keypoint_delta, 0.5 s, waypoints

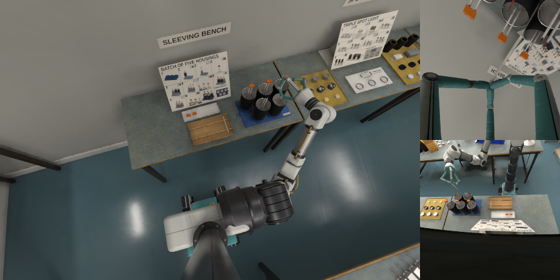R 354 807 659, -51 16 85, -86 -1 -52, 0, tips 0 -8 166, 5 4 167, -5 4 168. Base. Camera 1158, 0 93 36, 100 0 0

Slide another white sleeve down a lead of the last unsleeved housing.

R562529515488453496496453500t500503499i497497498m504497497 B500499500
